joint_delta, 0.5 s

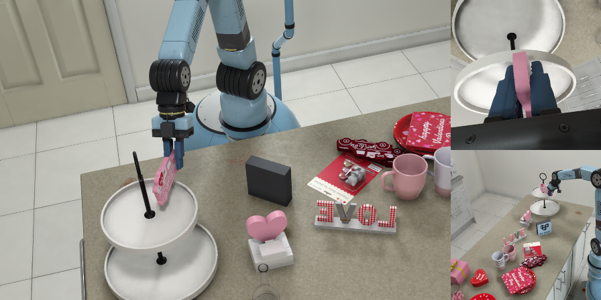R joints 43 6 15 107 4 41 -5, 710 -287 248, 43 -15 -89, 42 91 5, 16. Camera 1947 -305 1321, -76 9 -65, 20 97 -10

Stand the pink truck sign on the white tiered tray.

R474582518422407485581485
